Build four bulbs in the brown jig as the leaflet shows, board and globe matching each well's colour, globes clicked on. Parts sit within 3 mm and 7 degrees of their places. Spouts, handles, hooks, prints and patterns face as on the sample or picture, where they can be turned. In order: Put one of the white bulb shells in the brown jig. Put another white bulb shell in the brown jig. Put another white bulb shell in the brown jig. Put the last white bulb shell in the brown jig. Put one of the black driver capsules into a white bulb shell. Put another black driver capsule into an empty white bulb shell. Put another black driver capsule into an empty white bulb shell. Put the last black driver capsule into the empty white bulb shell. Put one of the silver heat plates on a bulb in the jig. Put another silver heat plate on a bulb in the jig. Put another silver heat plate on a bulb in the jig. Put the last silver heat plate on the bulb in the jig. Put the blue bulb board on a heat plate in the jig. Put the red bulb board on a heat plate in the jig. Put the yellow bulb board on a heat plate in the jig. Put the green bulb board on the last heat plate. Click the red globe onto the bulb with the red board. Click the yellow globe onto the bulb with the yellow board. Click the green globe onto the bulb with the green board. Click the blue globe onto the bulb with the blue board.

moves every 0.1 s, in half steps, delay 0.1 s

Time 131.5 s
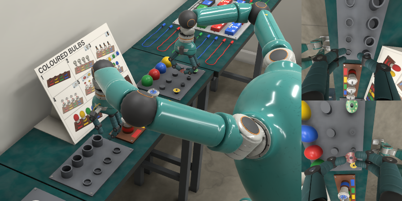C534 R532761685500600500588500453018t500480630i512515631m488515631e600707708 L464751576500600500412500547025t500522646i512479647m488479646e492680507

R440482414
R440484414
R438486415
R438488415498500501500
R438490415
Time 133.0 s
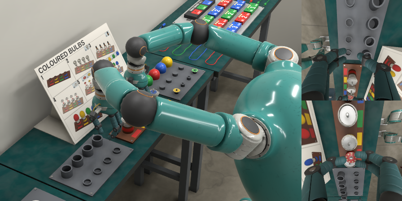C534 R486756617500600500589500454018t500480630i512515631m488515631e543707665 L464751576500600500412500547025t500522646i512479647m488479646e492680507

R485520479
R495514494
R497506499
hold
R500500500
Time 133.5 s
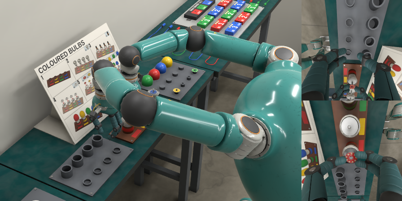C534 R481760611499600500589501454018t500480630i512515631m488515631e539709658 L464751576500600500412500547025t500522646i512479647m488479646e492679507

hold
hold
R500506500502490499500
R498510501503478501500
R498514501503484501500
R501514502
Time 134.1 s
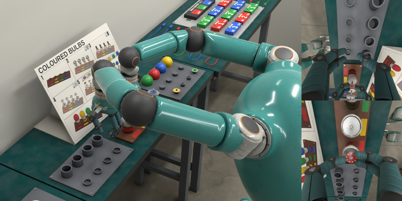C534 R481761611499600500592501461018t500480630i512515631m488515631e539709658 L464751576500600500412500547025t500522646i512479647m488479646e492679507

R500510500500498500500
hold
hold
hold
R500502500t500502499i500498500m500498500
R500504500t500500501i500499500m500499500
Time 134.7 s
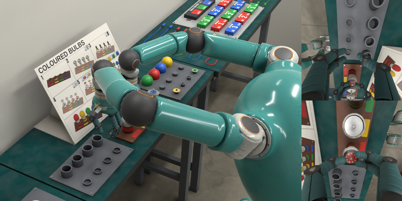C534 R481763611499600501593502463018t500480630i512515631m488515631e539710658 L464751576500600500412500547025t500522646i512479647m488479646e492679507

R500504500t500498500i500502500m500502500
Rt500497500i500504500m500504500
Rt500496500i500505500m500505500
Rt500492500i500511500m500511500
Rt500492500i500512499m500512499
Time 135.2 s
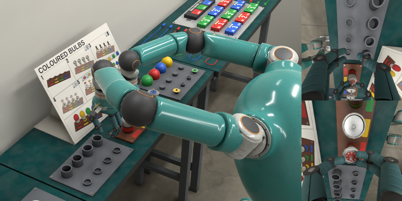C534 R481764611499600501593502463024t500477630i512517631m488518631e539711658 L464751576500600500412500547025t500522646i512479647m488479646e492679507

Rt500495500
hold
R500492500t500500499i500502500
R500476500
R506458508
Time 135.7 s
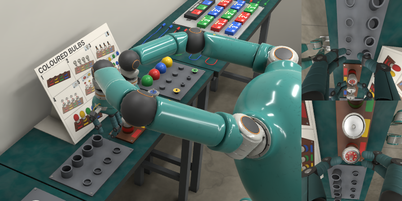C534 R481763611499600501593501463042t500470630i512529630m488529630e539711658 L464751576500600500412500547025t500522646i512479647m488479646e492679507

R519446524500502500500
R534452545e528472551
R552474566499502498500e543482575
R561494579499504498500
R562504583499504498500
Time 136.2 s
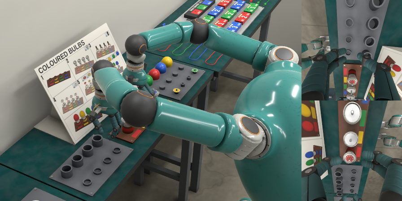C534 R488753620499600500593501462042t500470629i512529630m488529630e545705668 L464751576500600500412500547025t500522646i512479647m488479646e492680507

R563510580499504498500
R563514580501506497500
R563516580502506499500e570506567
R561518579500504500500e574502561
R561522579499504498500e578504557
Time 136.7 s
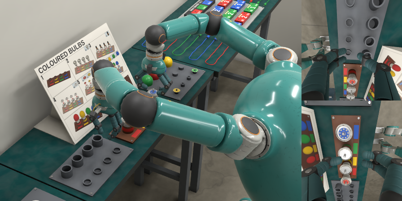C534 R506756644499600501590502457042t500470629i512529630m488529630e566707693 L464751576500600500412500547025t500522646i512479647m488479646e492680507

R561526579499504498500
R561530579499504498500
R560532577499504498500
R554534571500504500500
R548540563
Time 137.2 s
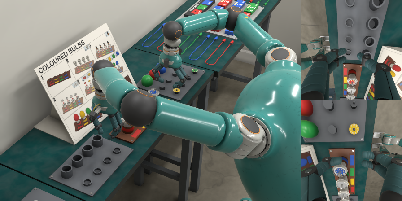C534 R521762664500600500589500454042t500470629i512529630m488529630e584709704 L464751576500600500412500547025t500522646i512479647m488479646e492679507

R535540547
R519534524
R506522508
R501512502
hold
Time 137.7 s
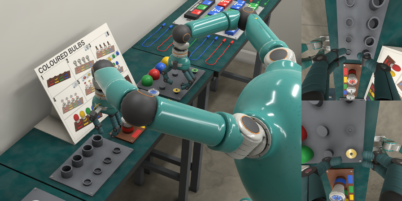C534 R529771674499600500589500453042t500470629i512529630m488529630e596712708 L464751576500600500412500547025t500522646i512479647m488479646e492679507

hold
hold
hold
R499512498t500506500i500495500m500495500
R499522498
R500522500i500495500e495500498
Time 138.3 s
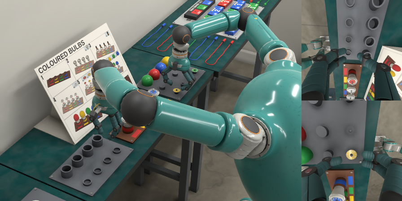C534 R528774674499600500589500453037t500473629i512527630m488527630e595713708 L464751576500600500412500547025t500522646i512479647m488479646e492679507

R500518500i500495500m500495500e497500499
Rt500501500i500495500m500495500
R500502500t500502500i500495500
Rt500503500i500495500m500495500
Rt500503500i500495500m500495500
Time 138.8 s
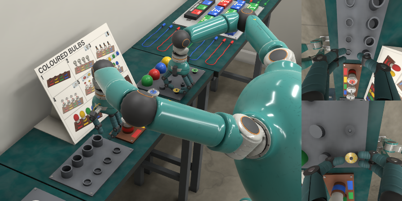C534 R528777674499600500589500453027t500476629i512520630m488521630e595713708 L464751576500600500412500547025t500522646i512479647m488479646e492680507

Rt500503500i500495500
Rt500503500i500495500m500495500
Rt500499500i500498500m500500501
Rt500502499m500498499
Rt500503498i500499499m500498499
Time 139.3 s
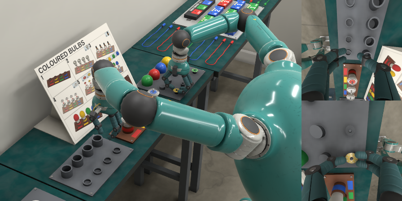C534 R528777674499600500588500453019t500479630i512515631m488516631e595713708 L464751576500600500412500547025t500522646i512479647m488479646e492680507

Rt500504499i500498499m500497499
R500498500
R500482500i500497499
R495462496
R481446476
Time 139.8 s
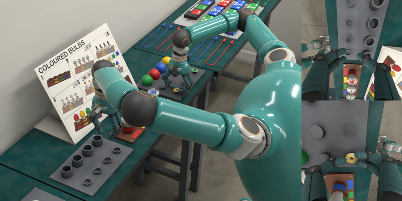C534 R528775674499600500588501453018t500480630i512514630m488516631e595713708 L464751576500600500412500547025t500522646i512479647m488479646e492680507

R461440455
R448446437
R439456428e416486467
R435464421
R435468421t500504498m500497499
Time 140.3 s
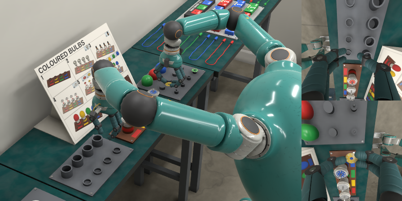C534 R518761662499600500589500454018t500480630i512514630m488516631e581709702 L464751576500600500412500547025t500522646i512479647m488479646e492680507

R432474420
R432480420
R431488418501500502500e423492434
R432494420e431490430
R438506426e438500431
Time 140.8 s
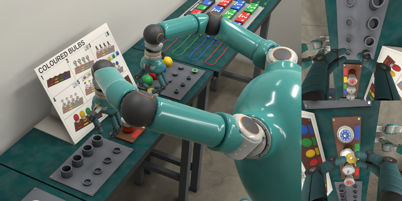C534 R500755639500600500588501453018t500480630i512514630m488516631e558707686 L464751576500600499412500547025t500522646i512479647m488479646e492680507

R447518435e451508440
R467526461
R486526485
R496520497
hold
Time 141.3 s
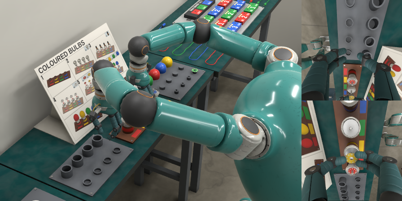C534 R489759626499600501588501453018t500480630i512514630m488516631e547709672 L464751576500600500412500547025t500522646i512479647m488479646e492680507

hold
hold
hold
R503504501498490505500
R503508501497480508500
R503512501499484507500
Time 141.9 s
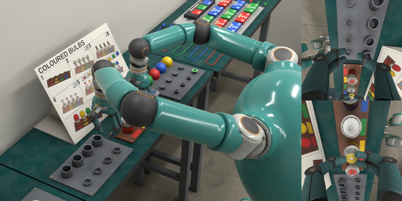C534 R489761626496600500591503458018t500480630i512514630m488516631e548710674 L464751576500600500412500547025t500522646i512479647m488479646e492680507

R500512500
R500508500500498500500
hold
hold
hold
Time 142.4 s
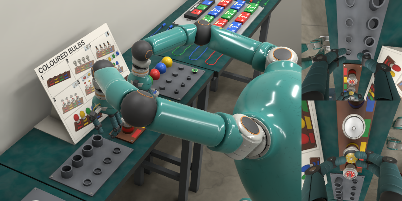C534 R489763626495600499593505463018t500480630i512514630m488516631e548711675 L464751576500600500412500547025t500522646i512479647m488479646e492680507

R500502500t500502499i500499500m500498500
R500504500t500499500i500499500m500499500
R500504500t500498500i500502500m500502500
Rt500497500i500503500m500503500
Rt500496500i500506500m500506500
Rt500490501i500514500m500512500
